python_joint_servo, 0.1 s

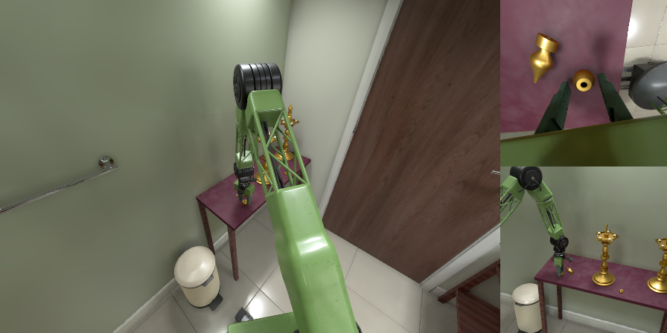R joints -9 46 117 -1 17 51, 755 104 724, 0 -1 -100, -66 -75 1, 48. Torso joints 566. Base. Head -9 35. Camera 27 182 1504, 81 -12 -58, -15 -99 0
arm.servo_j([-0.151, 0.801, 2.050, -0.017, 0.296, 0.887])
arm.gripper.move(0.048)
torso.move(0.566)
base.move(0.000, 0.000, 0.000)
head.move(-0.150, 0.619)

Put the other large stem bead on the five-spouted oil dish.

arm.servo_j([-0.150, 0.823, 2.053, -0.019, 0.271, 0.888])
head.move(-0.148, 0.620)
